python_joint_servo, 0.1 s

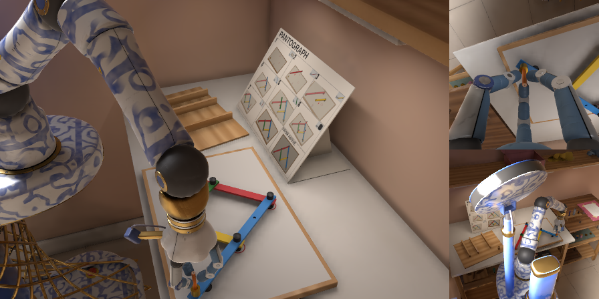R joints 39 45 -23 87 20 53 -113, 363 -426 102, -1 1 -100, 72 69 0, 12, tips 0 -14 146, 11 6 146, -13 7 146. Torso joints 532. Base. Camera 304 -838 705, 23 76 -61, 95 -30 -2
arm.servo_j([0.682, 0.787, -0.404, 1.524, 0.357, 0.918, -1.967])
arm.gripper.move(0.012)
arm.move_thumb(0.000, -0.014, 0.146)
arm.move_index(0.011, 0.006, 0.146)
arm.move_middle(-0.013, 0.007, 0.146)
torso.move(0.532)
base.move(0.000, 0.000, 0.000)

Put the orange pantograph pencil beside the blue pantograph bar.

arm.gripper.move(0.018)
arm.move_thumb(0.000, -0.018, 0.146)
arm.move_index(0.015, 0.008, 0.146)
arm.move_middle(-0.015, 0.009, 0.147)
